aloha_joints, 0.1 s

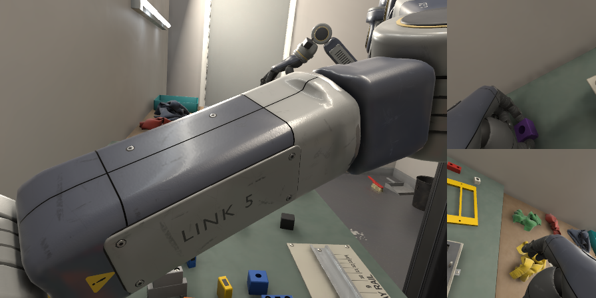R joints 92 52 -60 122 60 -95 7, 382 -369 1075, 0 0 -100, 100 0 0, 96, tips 15 -12 123, 21 106 124, 4 106 125, -13 107 122, -28 104 102. L joints 79 72 -97 28 101 -35 -22, 416 753 871, 0 0 -100, -81 -59 0, 15, tips 15 -26 124, 15 -67 126, 6 -43 74, -10 -40 66, -22 -39 60. Torso joints 648. Base. Camera 183 762 1179, 31 -91 -28, -94 -34 8
[1.381, 1.252, -1.686, 0.487, 1.769, -0.618, -0.391, 0.15, 0.015, -0.026, 0.124, 0.015, -0.067, 0.126, 0.006, -0.043, 0.074, -0.010, -0.040, 0.066, -0.022, -0.039, 0.060, 1.611, 0.915, -1.042, 2.128, 1.048, -1.655, 0.130, 1.00, 0.015, -0.012, 0.123, 0.021, 0.106, 0.124, 0.004, 0.106, 0.125, -0.013, 0.107, 0.122, -0.028, 0.104, 0.102, 0.648, 0.000, 0.000, 0.000]

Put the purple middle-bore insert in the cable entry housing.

[1.383, 1.254, -1.687, 0.491, 1.767, -0.619, -0.387, 0.10, 0.015, -0.028, 0.124, 0.015, -0.063, 0.126, 0.006, -0.043, 0.074, -0.010, -0.040, 0.066, -0.021, -0.039, 0.059, 1.612, 0.915, -1.042, 2.128, 1.048, -1.655, 0.130, 1.00, 0.015, -0.012, 0.123, 0.021, 0.106, 0.124, 0.004, 0.106, 0.125, -0.013, 0.107, 0.122, -0.028, 0.104, 0.102, 0.648, 0.000, 0.000, 0.000]
